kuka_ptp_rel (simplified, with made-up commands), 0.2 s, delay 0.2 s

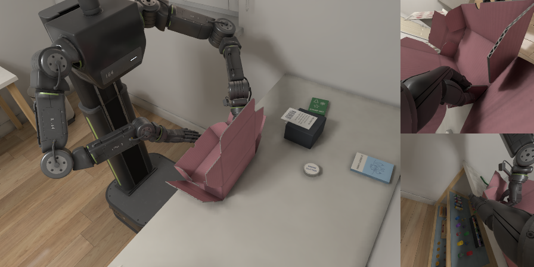R joints 21 38 -68 120 22 -48 16, 344 1 804, 8 12 -99, 52 84 14, 25, tips 47 87 62, 22 120 82, 4 129 86, -15 122 82, -33 103 71. L joints 62 40 -85 88 69 -38 -42, 567 119 843, 39 15 -91, -13 99 11, 0, tips 13 -34 104, 20 -43 105, 6 -44 104, -9 -36 47, -18 -35 43. Torso joints 757. Base. Camera 954 -533 1665, -48 52 -71, 79 61 -9

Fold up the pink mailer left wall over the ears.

R: PTP_REL {A1 2.25, A2 -0.86, A3 0.14, A4 -2.74, A5 2.94, A6 0.76, A7 -1.63}
L: PTP_REL {A1 -3.39, A2 1.02, A3 1.76, A4 2.75, A5 -11.95, A6 2.13, A7 5.98}
